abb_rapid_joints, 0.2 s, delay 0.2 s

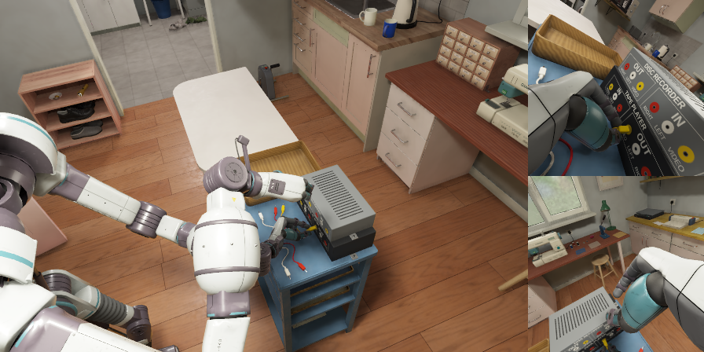R joints 70 38 -56 120 24 -93 119, 724 -73 404, 48 47 -74, 70 -71 0, 12, tips 21 35 153, 23 81 155, 9 54 93. L joints 37 3 -48 75 -47 -81 161, 795 10 55, 91 -8 -41, -7 -100 4, 0, tips 15 -44 153, 25 -68 154, 9 -56 79. Torso joints 555. Base. Camera 455 -669 1113, 20 68 -71, 93 -35 -7
T_ROB_R: MoveAbsJ [69.7,38.1,-55.7,120.0,24.3,-92.9,118.8], vmax, fine, tool0;
T_ROB_R: g_MoveTo 12.2;
T_ROB_R: Set_thumb [21.0,34.9,152.9];
T_ROB_R: Set_index [23.0,80.8,154.5];
T_ROB_R: Set_middle [8.7,54.2,92.9];
T_ROB_L: MoveAbsJ [36.9,3.4,-47.9,75.2,-47.0,-80.6,161.1], vmax, fine, tool0;
T_ROB_L: g_MoveTo 0.0;
T_ROB_L: Set_thumb [14.7,-43.7,152.7];
T_ROB_L: Set_index [24.7,-67.6,154.1];
T_ROB_L: Set_middle [8.8,-55.9,79.2];
Set_torso [554.9];
Set_base [0.0,0.0,0.0];

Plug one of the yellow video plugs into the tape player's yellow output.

T_ROB_R: MoveAbsJ [69.8,38.0,-55.7,119.6,24.3,-92.6,118.6], vmax, fine, tool0;
T_ROB_R: g_MoveTo 12.4;
T_ROB_R: Set_thumb [21.1,34.7,152.9];
T_ROB_R: Set_index [22.5,80.8,154.4];
T_ROB_R: Set_middle [8.0,54.1,92.2];
T_ROB_L: MoveAbsJ [38.5,3.2,-48.2,73.5,-45.3,-79.8,160.8], vmax, fine, tool0;
T_ROB_L: Set_thumb [22.6,-58.9,148.7];
T_ROB_L: Set_index [26.2,-56.0,150.2];
T_ROB_L: Set_middle [8.7,-55.9,79.5];
Set_base [-0.1,-0.1,0.0];
